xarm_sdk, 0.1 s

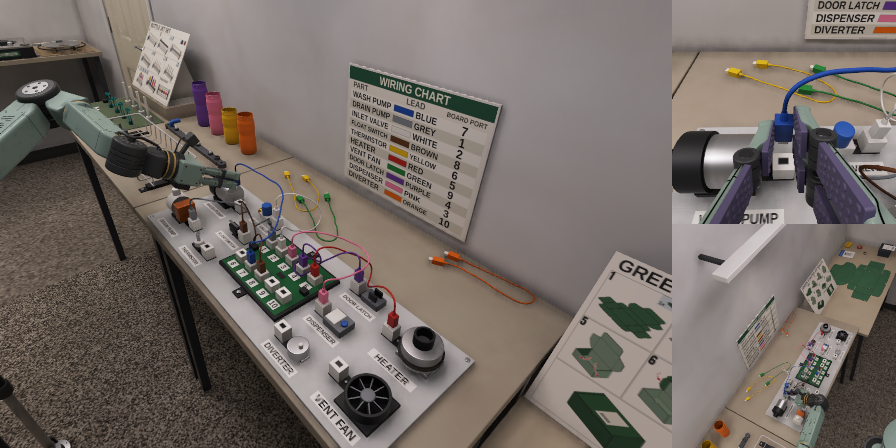R 760 -124 976, 88 -4 -48, -4 -100 1, 15. Base. Camera 360 -953 1450, 56 60 -57, 74 -67 3
arm.set_servo_cartesian([760.3, -124.1, 976.4, 178.6, -61.4, -1.4])
arm.set_gripper_position(107)
base.move(0.0, 0.0, 0.0)

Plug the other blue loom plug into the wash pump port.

arm.set_servo_cartesian([761.3, -125.1, 939.4, 177.1, -61.8, 0.2])
arm.set_gripper_position(3)
base.move(0.1, -0.1, 0.0)
